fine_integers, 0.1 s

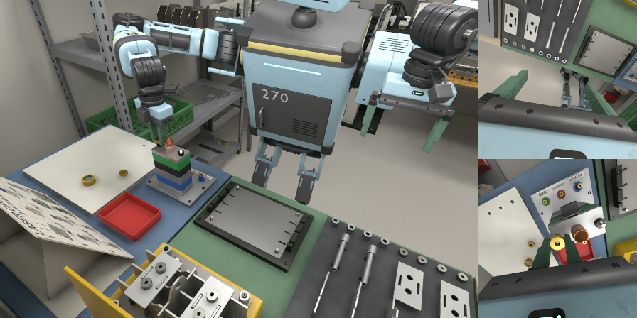R 400 -311 173, 0 0 -100, 26 97 0, 26. L 370 290 343, 0 0 -100, 0 -100 0, 110. Base. Camera 950 191 648, -73 -31 -61, -42 91 3
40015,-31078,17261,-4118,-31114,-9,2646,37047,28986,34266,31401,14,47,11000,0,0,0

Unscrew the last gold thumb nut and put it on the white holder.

40165,-31016,17253,3399,-31229,-125,20,37085,29006,34250,31399,15,41,11000,2,6,1
